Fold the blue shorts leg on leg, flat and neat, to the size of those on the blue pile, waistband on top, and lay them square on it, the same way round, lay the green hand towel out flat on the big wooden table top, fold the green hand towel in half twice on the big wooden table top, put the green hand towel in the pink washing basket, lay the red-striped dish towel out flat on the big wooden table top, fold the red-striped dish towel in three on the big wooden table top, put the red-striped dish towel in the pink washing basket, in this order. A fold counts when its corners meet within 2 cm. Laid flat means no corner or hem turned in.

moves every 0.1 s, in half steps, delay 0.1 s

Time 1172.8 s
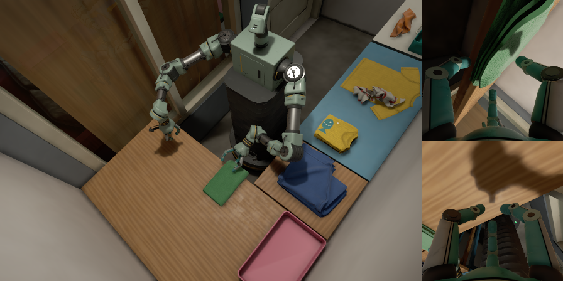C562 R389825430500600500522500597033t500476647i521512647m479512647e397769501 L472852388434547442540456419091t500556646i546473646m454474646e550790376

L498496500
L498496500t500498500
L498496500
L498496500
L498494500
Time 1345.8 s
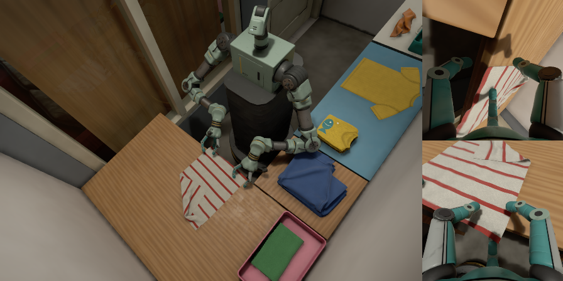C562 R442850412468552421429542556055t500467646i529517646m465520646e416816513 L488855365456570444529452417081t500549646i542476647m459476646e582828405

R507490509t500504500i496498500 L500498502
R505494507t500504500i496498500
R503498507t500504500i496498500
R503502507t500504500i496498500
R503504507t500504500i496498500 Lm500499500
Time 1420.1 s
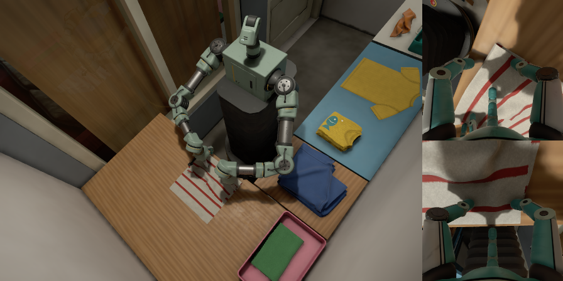C562 R441851405508599510472493596073t500455647i538523647m461522646e413787465 L479851369509599508528506404074t500545647i539478647m461477646e544794367

Lt500501500 B467500500
B485500500
hold
Rt500500499i500500501
Ri502499501 Lt500501500m499500500
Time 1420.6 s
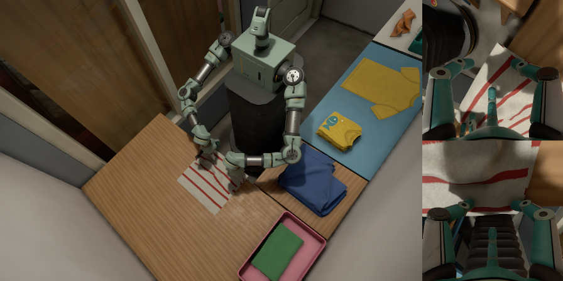C562 R446852410509599510472493596071t500456647i534525646m461522646e419787471 L484852374509599509528506404072t500544646i539478647m464477646e548794373

Ri505497501
Ri507496501 Lm497501501
Ri507496501 Lt500502501m497501501
Ri507497501 Lm497500501
Rt500499501i508497501
Ri508497501
Ri508497501
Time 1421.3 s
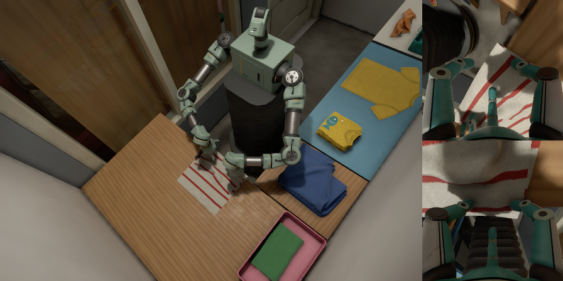C562 R446851410509599510472493596073t500455646i536523646m461522646e419787471 L484851374509599509528506404073t500545646i539477647m462478647e549794373

Ri508498500 Lt500502501m497500501
R500498502500500500500 L500498502500500500500
Ri507499501
Lm497500500
hold
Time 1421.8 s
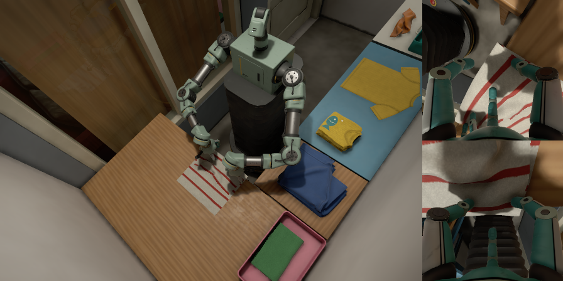C562 R446851410509599510472493596076t500455647i542521647m461522646e419787471 L484851374509599509528506404074t500545647i539478647m461478647e549793373

Ri502500501 Lt500501500m498499500
Rt500500499
Ri501501500 Lm499499500
Ri500501500
Ri499501500
Ri499502500 L502500502t500501500m499499500
R503502507i499502500 L505502505t500501499m500499499
R505504507i498502500 L507502509
R507504509 L510502512
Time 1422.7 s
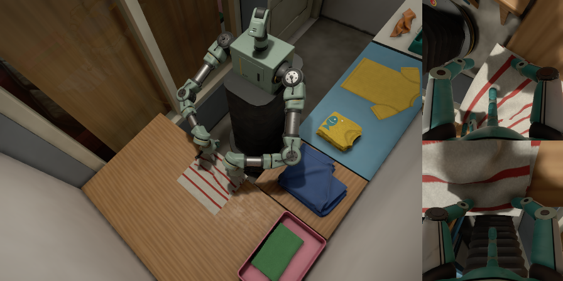C562 R446851410508599510472493596075t500454646i541522647m461522646e419787471 L484851374509599509528506404075t500545646i539478647m460477646e549794373

R507502509i498501500 L510502512
R506502511 L512502512
R507502509t500501501i498501501 L510502512t500500501m501500501
hold
R503502507i498501501
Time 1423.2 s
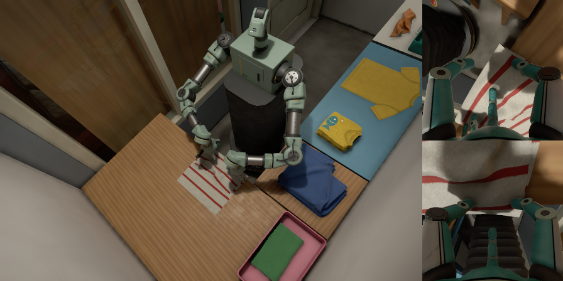C562 R447851411508599510472493596074t500455647i540523647m461522646e418787471 L486851376508599508528506404075t500546646i539477647m460478646e551794373

hold
Ri498500500 L504504503t500499500
R501504504
hold
Ri499499500
Lt500499501m501500501
R501494504 L503494505
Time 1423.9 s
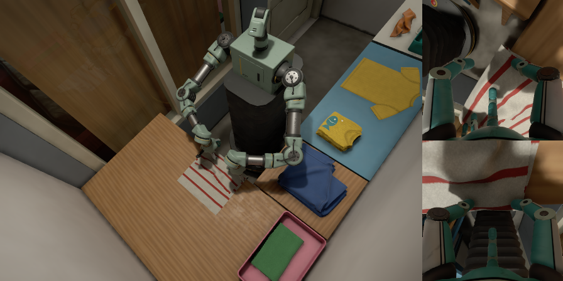C562 R447851411509599510472493596074t500455647i538523647m461522646e418788472 L486851376508599508528506404075t500545647i539478647m460477647e551794373

R503484507500500500500 L505484505500500500500m502500500
R503480509493498505500i500499500 L507480505495500505500t500499500
R502482511484494510500 L509484506488500512500m501500500
R501490516475492516500i501500500 L513490506480500521500m499500500
R499496520470490519500 L517496507475502526500t500501500
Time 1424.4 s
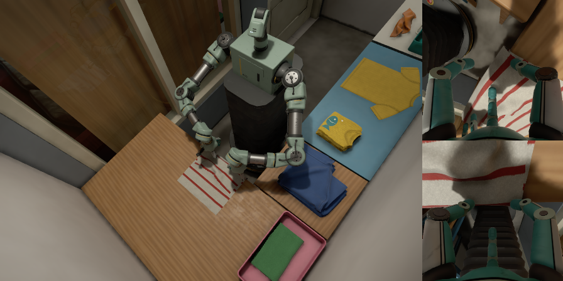C562 R447849412504600502470499595073t500455647i538522647m461522646e415787475 L487849377502600502527502404073t500544647i539477647m462477647e556793372

R498498522466488523500 L520496503473502528500
R496498522466488523500 L520498503471502528500
R498502522466488523500 L518500501471502530500
R498504522466488523500 L518504503471502530500
R500508522466488523500 L517508505471502530500
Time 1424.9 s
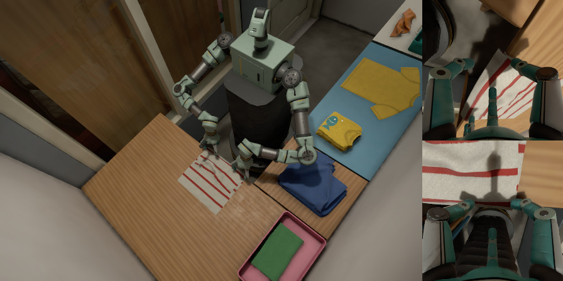C562 R446849416488596477460517590073t500455647i539522647m461522646e410792485 L491849376481596481527487405074t500545647i539477647m461478647e571799375

R500512522466488523500 L517512505473502530500
R501514520466490523500 L517514505473502530500
R499514518466490523500 L514514502471502530500
R497514516466488523500 L512512502471500530500
R496512513466488523500 L508512501471500530500
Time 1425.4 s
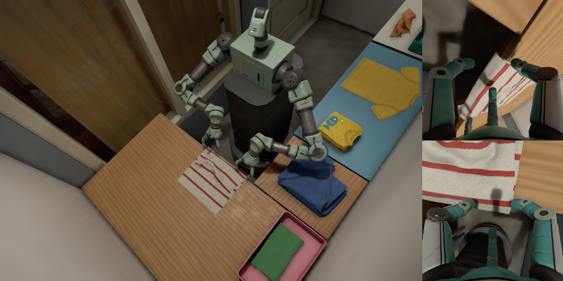C562 R446852419475584452449531580073t500455647i539522647m461522646e410802496 L493852376460584462530473408074t500545647i539477647m461478647e585805382

R496512511466488523500 L506510501471502530500
R496510510464488522500 L506510501471502530500
R496508510466488523500 L506508499473502528500
R497506508470490519500 L504506499476502524500
R497504506475492516500 L500504498480500521500
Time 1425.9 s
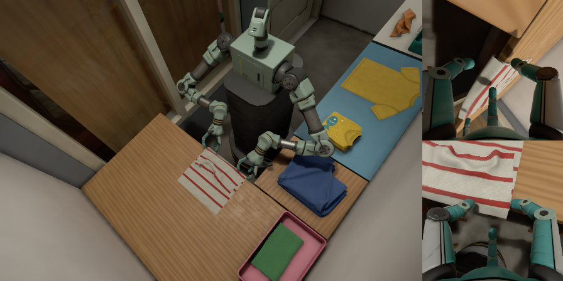C562 R445854420468564431436540566073t500455647i539522647m461522646e411809506 L494854375444565448536462415074t500545647i539477647m461478647e595810389

R497502504482494511500 L500502500485500516500
R497500504488496508500 L500500500490500509500
hold
L500498502498500502500
hold
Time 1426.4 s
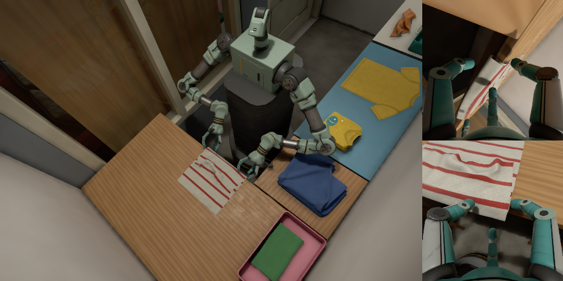C562 R444855420467556424432541561073t500455647i539522647m461522646e411811509 L494855375440557444538459417074t500545647i539477647m461478647e597811392

hold
hold
hold
R500498500
hold
hold
R500498500
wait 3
R498500498t500494499i505503500m495503500 L498498500t500505500i504498500m496497500
R495502493498502500500 L494502497498502500500
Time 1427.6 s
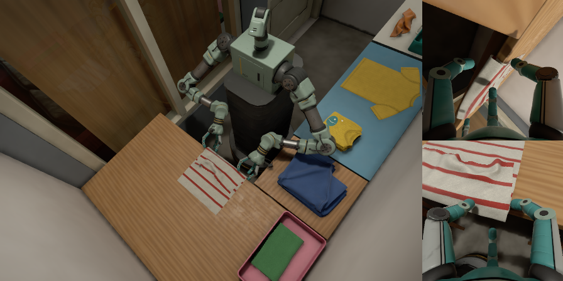C562 R444855420467556425432541561073t500455647i539522647m461522646e411811509 L494855375440557444539459417074t500545647i539477647m461477647e597811392

R490504486 L487502492i504498500
R487500484t500499500 L482500487
R481498479 L477498480
R480496476 L475496478
R479496478 L475496478
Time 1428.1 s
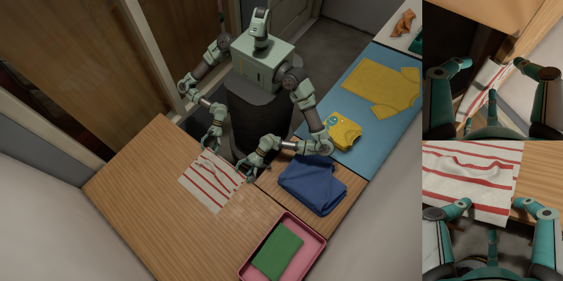C562 R442856416466556424433542561084t500450646i543525647m457525646e411809506 L490856372439556444538458417083t500550647i543475647m457475647e594812391

R481498481 L477496480
R484496485 L481494483
R486494486 L486492487
R491486492 L491486492
R494480497 L496482497
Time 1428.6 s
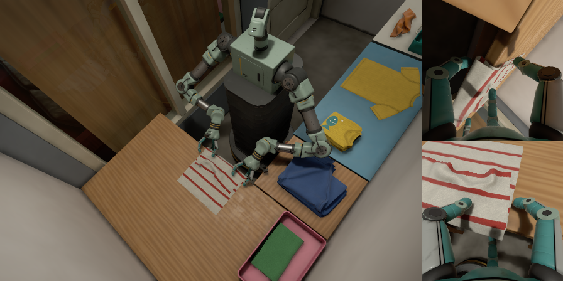C562 R438855411466556424433542561084t500450646i543525647m457525646e409807504 L486855367439556444538458417083t500550647i543475647m457475647e590812389

R500476502 L502480502
R501476504 L507480507
R505476507 L509478510
R505478507 L508478512
R505476507 L507478509
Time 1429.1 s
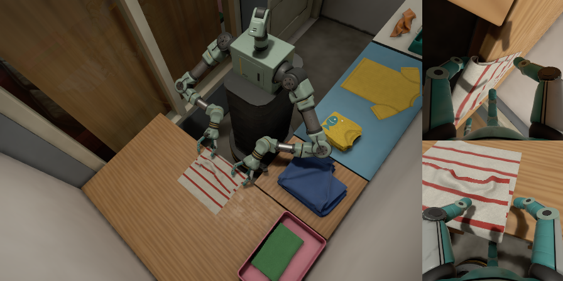C562 R438851412466556424433542561084t500450646i543525647m456525646e408805504 L487851368439556444538458417083t500550647i543475647m457475647e591810388

R505476507 L505476509
R503474507 L503472505
R503474507 L501472504
R501476504 L502472502
R503478505 L500476502
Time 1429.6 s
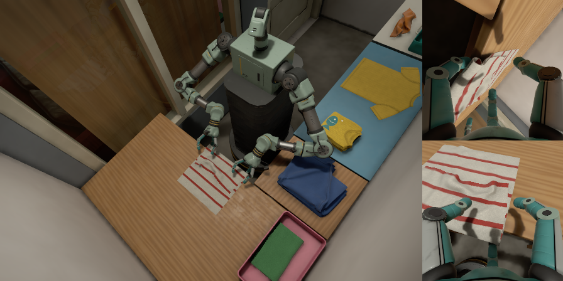C562 R438846413466556424433542561084t500450646i543525647m456525646e407804504 L488846369439556444538458417083t500550647i543475647m457475647e592809387

R502484502 L500482502
hold
hold
hold
hold
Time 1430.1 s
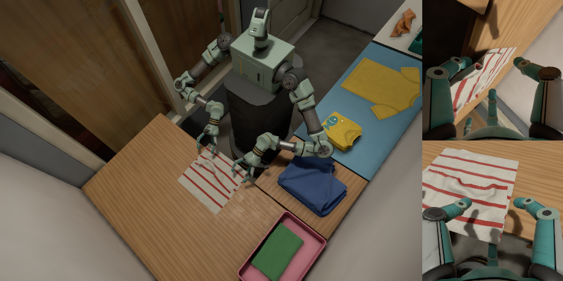C562 R439844413466556424433542561084t500450646i543525647m456525646e407803504 L487844369439556444538458417083t500550647i543475647m457475647e592808387

hold
R502498502500498500500t500502500i499499500m502499500 L501500504500500502500t500499500i498501500m501501500
R503500505t500505500i496497500m505497500 L501502504500498502500t500495500i496502500m504503500
R505502507 L503502505
R505502507t500505500i496498500m504498500 L503500505t500495500i496502500m504503500
R503502507t500505500i495498500m504498500 L503500507t500495500i496502500m504503500
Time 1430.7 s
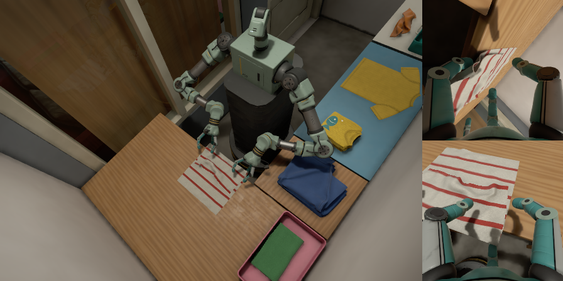C562 R439844413467556424432542561076t500454646i540523647m460523646e407803504 L488845369439556443539459418076t500546647i540477647m460477647e592809388

R503502507t500505500i495498500m504498500 L503502507t500495500i496503500m505503500
R503502507t500505500i496498500m504498500 L503502507t500494500i496503500m505503500
R503502507t500505500i496497500m504498500 L503502507t500494500i496503500m505503500
R503502507t500505500i496497500m504498500 L503502507t500494500i495502500m505503500
R503502507t500505500i496497500m504498500 L503502507t500494500i495502500m505503500
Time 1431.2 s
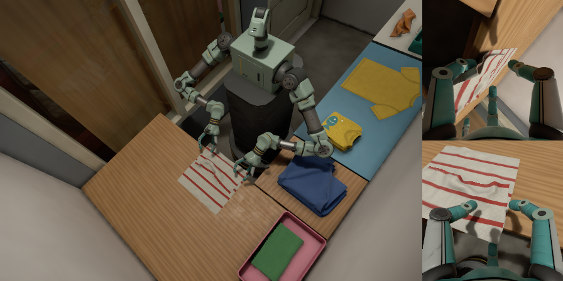C562 R440845414467556424432542561063t500462646i535520647m465520646e407804505 L488845370439556443539459418061t500538647i535480647m467481647e592809388

R503504507t500505500i495498500m504498500 L503502505t500494500i495502500m505503500
R503504507t500505500i495498500m504498500 L503502505t500494500i495503500m505503500
R503504507t500505500i495498500m504498500 L505504505t500494500i495503500m505503500
R503504507t500505500i496497500m504498500 L505504505t500494500i496503500m505503500
R503504507t500505500i496497500m504498500 L505504505t500494500i495503500m505503500
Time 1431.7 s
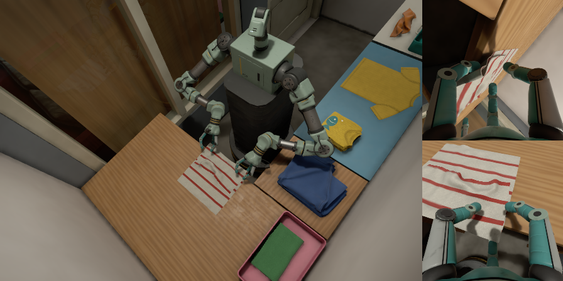C562 R440847415467556424432542561049t500470646i528517647m470517646e408805506 L489847371439556443539459418044t500528647i528484647m474485647e593810389

R503504507t500504500i496497500m504497500 L503504505t500494500i495503500m505503500
R501504506t500504500i496497500m504497500 L503504505t500494500i495503500m505503500
R501504506t500504500i496498500m504497500 L503504505t500494500i495503500m505503500
R501504506t500504500i495498500m504498500 L503504507t500494500i495503500m506503500
R503504505t500504500i495498500m504498500 L503504507t500494500i495503500m506503500
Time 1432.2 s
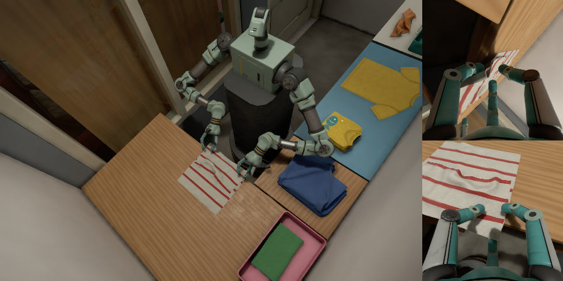C562 R441848416467556424432542561036t500476646i522513647m476514646e408806506 L490848371439556443539459418028t500519647i521488647m481489647e594810389

R503504507t500504500i496497500m504498500 L503504507t500494500i495503500m506503500
R503504507t500504500i496497500m504498500 L503502505t500494499i495503499m506503499
R501504506t500504500i496497500m504498500 L503502505t500494499i495503499m506503499
R501504506t500504500i495497500m504498500 L503504505t500494500i495503500m505503500
R501504506t500504500i495497500m504498500 L503504505t500495500m504503500
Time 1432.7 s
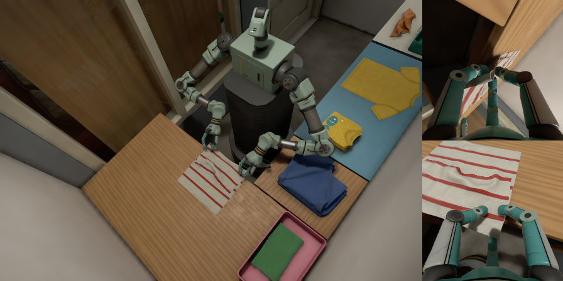C562 R441850417467556424432542561023t500482646i516509647m481511646e408807507 L490849372439556443539459418010t500510646i514492646m489494647e594811390

R503504507t500504500i495497500m504497500 L503504505t500495500i496502500m504503500
R503504507t500504500i495497500m504497500 L503504505t500494500i495503500m505503500
R503504507t500504500i495497500m504497500 L505504505i495503500m505503500
Rt500504500i495497500m504498500 L503502505t500494499i495504499m506503499
R501502504t500504500i495497499m504498500 L503500505t500496498i497502498m507504498
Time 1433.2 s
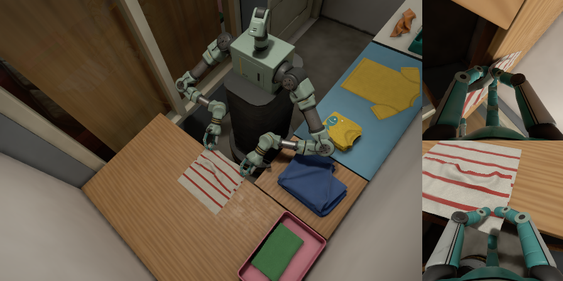C562 R441851417467556424432542561009t500488646i509505647m487507647e409807508 L491851372439556443539459418002t500506649i511493648m493496649e595811391

Rt500504500i495497499m505498500 Lt500485492i484510490m516509489
Rt500505500i495497500m505497500 Lt500476484i472517479m528516477
Rt500505500i494497500m505497500 Lt500469477i464522468m535521465
Rt500506500i493497499m507496499 L500498502m535521466
Rt500507499m503498498 Lt500470478i465521469
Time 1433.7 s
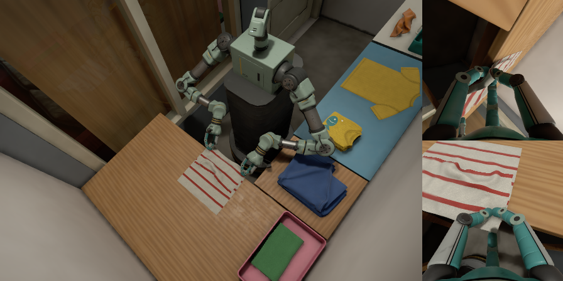C562 R442851418467556424432542561002t500493648i506503649m489506649e409808508 L491851373439556443539459418000t500504648i510493647m495496648e595811391

Rt500507496i489495494m511494494
Rt500518489i475487483m525486484
Rt500527481i465480469m535479471
Rt500530478i462478463m538478466
Rt500530479
hold
Rm537479467
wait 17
R498488502502500500500 L500488500502500498500
R496480499505500497500 L498480498503500496500
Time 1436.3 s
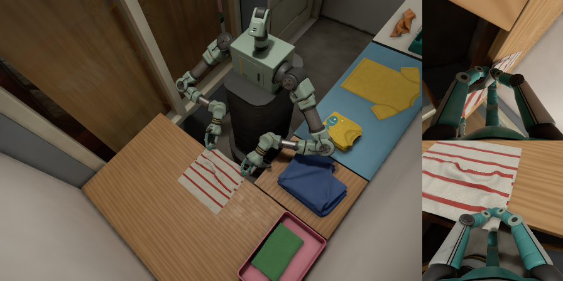C562 R442851418467556424432542561000t500494648i506502649m490506648e409807508 L491852373439556443539459418000t500504648i510493647m495496648e595811391

R492466497507500493500 L495466493507500493500
R491458494510500491500 L493460493510500489500
R488452490514500488500 L488450488514500488500
R484452485516500487500 L486450486516500487500
R481452481519500483500 L483452481517500485500
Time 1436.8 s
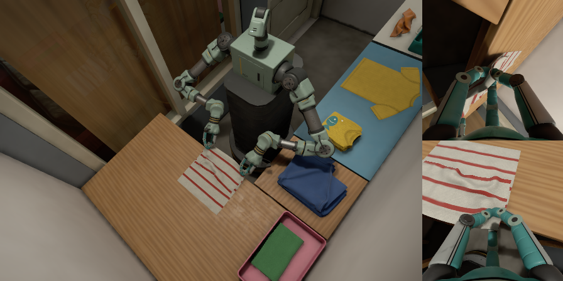C562 R440844416470563428435541564000t500494648i506502649m490506648e405799504 L490844371443563447537462415000t500504648i509492647m495496648e591806385

R479456480519500483500 L479454480519500483500
R477456478519500483500 L477458478519502483500
R478458476519500483500 L475458478519502483500
R478458474519500483500 L476460476519500483500
R478460474519500483500 L476458476517500483500
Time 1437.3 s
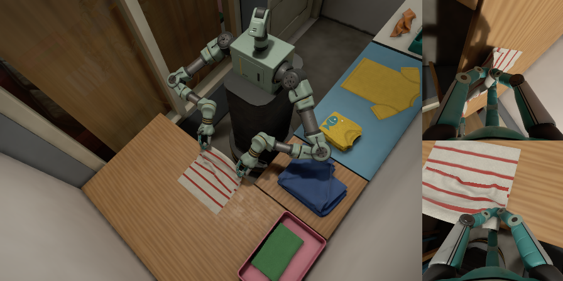C562 R435836411479576439440539569000t500494648i506502649m490506648e400785499 L486836366452576457532470410000t500504648i509492647m495496648e581799377

R476460476517500483500t500529479e493450479 L476458476519500483500
R476458476517500483500 L476458476519500483500
R476458476519500483500 L476458476519500483500
R476458474519500483500 L476460476519500483500
R476460474519500483500 L474460475519500483500
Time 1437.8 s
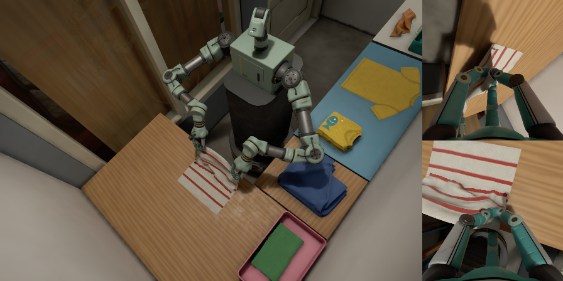C562 R430828405489586450445537575000t500494648i506502649m490506648e399773494 L481828360462587469529479406000t500504648i509492647m495496648e570790371

R476460476519500483500 L474458473519500483500
R476458474519500483500 L474458473517500483500
R474458473517500485500 L474458473517500483500
R476462476517500485500 L478462476517500485500
R479468480514500486500 L479464480514500486500
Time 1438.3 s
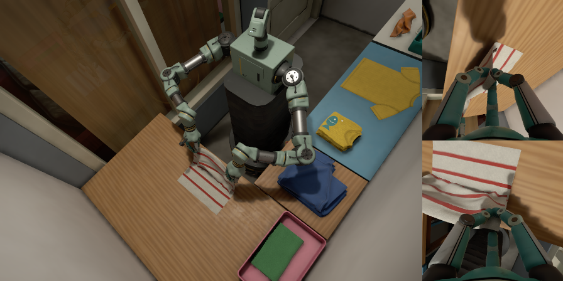C562 R425820399501593463449532580000t500494648i506502649m491506648e401765487 L475820354474595482527489404000t500504648i509492647m495496648e557780367

R484474485512500490500 L484472485510500489500
R490480488507500493500 L488480490508500491500
R495486495 L493486495i466522470
hold
hold
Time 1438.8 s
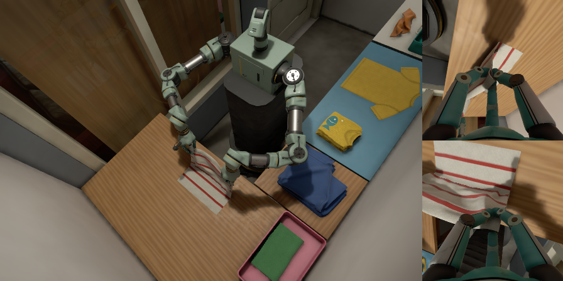C562 R422816396507595470451530582000t500494647i506502649m491506648e403762483 L472816351481598489526495404000t500504648i509492647m495496648e551776367

hold
hold
hold
hold
R499498504
hold
R499498504
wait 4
R501498504 L503498505 B501500500
R505498507 L505498507 B502500500
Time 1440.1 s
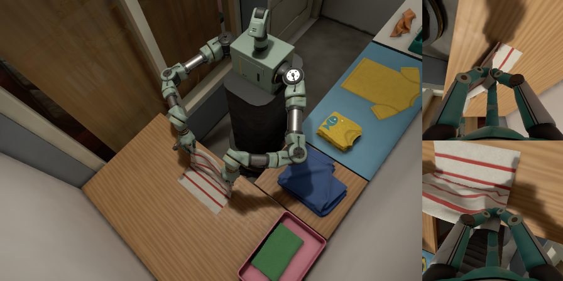C562 R422816396507595469451530582000t500494647i506502649m491506648e403762484 L472816351481598489526494404000t500504648i509492647m495496648e551776367

R507498509 L507498509 B504500500
R509498510 L507498509 B505500500
R508496512 L508496512 B506500500
R510496514 L510496514 B507500500
R513496516 L513496516 B508500500
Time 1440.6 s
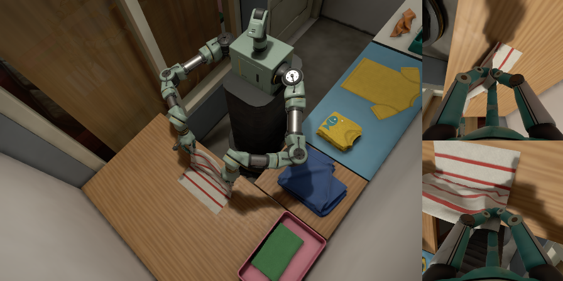C562 R422816396507595469451530582000t500494647i506502649m491506648e400762483 L472816351481598489526494404000t500504648i509492647m495496648e551776365

R515498519 L515496519 B509500500
R517498521 L517498521 B510500500
R519498521 L519496521 B512500500
R520498524502500498500 L521496522 B513500500
R520498524 L520496524 B513500500
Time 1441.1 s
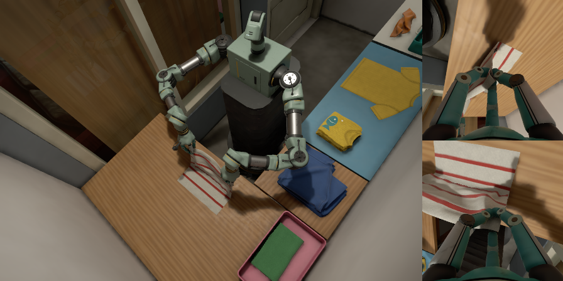C562 R422816396506595469451530582000t500495647i506502649m491506648e395761481 L472816351481597489526494404000t500504648i509492647m495496648e552775360

R522498526 L522498526 B513500499
R524496528 L524496528 B514500499
R525496531 L525496531 B516500500
R525498531 L526498529 B516500500
R526498529 L526498529 B517500500
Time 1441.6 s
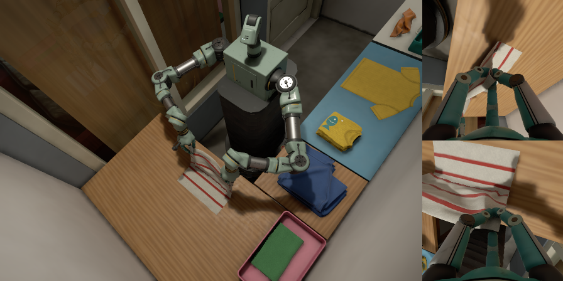C562 R422816396507595470451529582000t500495647i506502649m491506648e389761478 L472815351481597489526494404000t500504648i509492647m495496648e551775354

R527498531 L527498531e520506501 B517500500
R529496531 L529496531 B517500500
R529498533 L529498533 B517500500
R531496534 L531496534 B518500500
R529496533 L529496533 B518500500
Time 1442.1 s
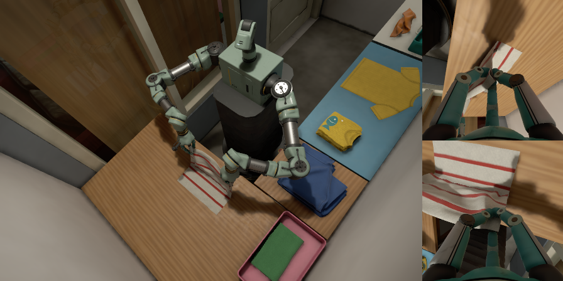C562 R421816396507595470451529582000t500495647i506502649m491506648e381760474 L472816351480597489526494404000t500504648i509492647m495496648e551775348

R529498533 L529498533 B518500500
R529498533 L529498533 B518500500
R531498534 L529496533 B519500500
R529498533 L529496533 B518500499
R527498533 L529496533 B518500499
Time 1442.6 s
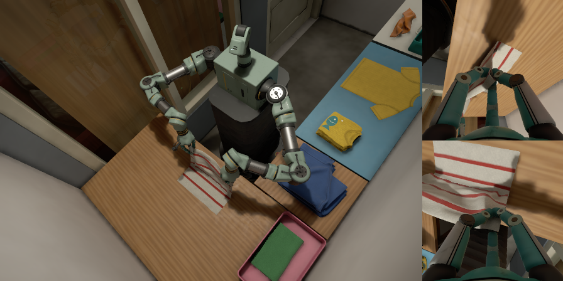C562 R421816396507595470451529582000t500495647i506502649m491506648e374759469 L472816350480597489526494404000t500504648i509492647m495496648e550773342

R527498533 L529498533 B517500500
R529496531 L527496531 B517500500
R527498531500500500500 L528498529 B516500500
R528496529 L525496531 B516500500
R526498529 L526498529 B515500500
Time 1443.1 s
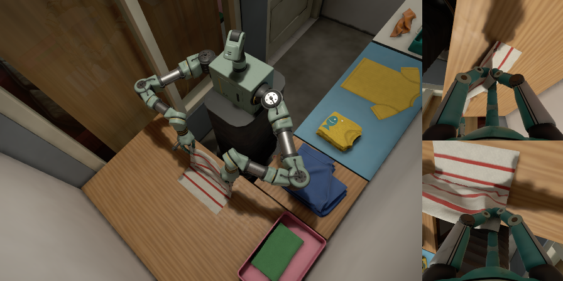C562 R421816396507595470452529582000t500495647i506502649m491506648e368757464 L471816351480597489526494404000t500504648i509492647m495496648e548772336

R524496526 L524496528 B515500500
R522498526 L522498526 B514500500
R522498526 L520498526 B513500500
R520498524 L520498524 B512500500
R518498523 L519496521 B511500500
